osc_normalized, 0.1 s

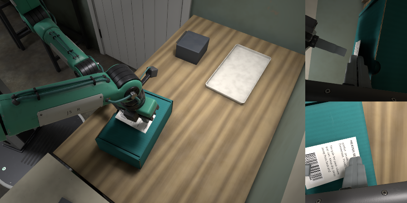R 703 8 899, 17 20 -97, 98 -15 14, 0. L 611 28 878, 87 -46 -16, -17 1 -99, 0. Base. Camera 855 -338 1502, -21 56 -81, 94 34 -1

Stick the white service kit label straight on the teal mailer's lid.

[0.001, -0.002, -0.045, 0.000, 0.000, 0.000, 1.00, 0.000, 0.000, 0.000, 0.000, 0.000, 0.000, 0.99, 0.000, 0.000, 0.000]
